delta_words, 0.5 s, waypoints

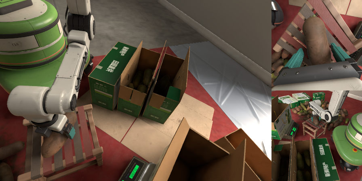R -211 537 202, 1 100 5, 98 0 -19, 94. Camera 823, 13 76 64, 99 -17 0

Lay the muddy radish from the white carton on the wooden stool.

R up 68 near 2 tipaway 0
